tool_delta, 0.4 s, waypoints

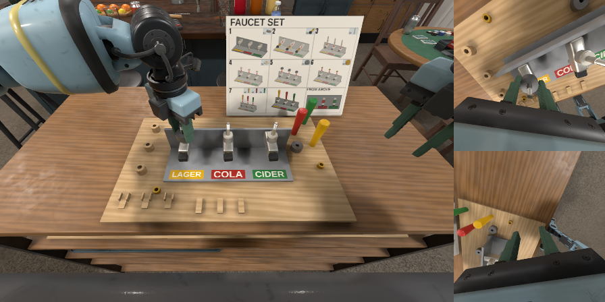R 324 240 219, 0 100 0, 50 0 -86, 40. L -106 314 309, 1 100 0, 77 0 -63, 34. Base. Head 0 51. Camera 434, 0 78 63, 100 0 0

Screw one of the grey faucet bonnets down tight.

R500500500 L501502500500500465515 B500500500
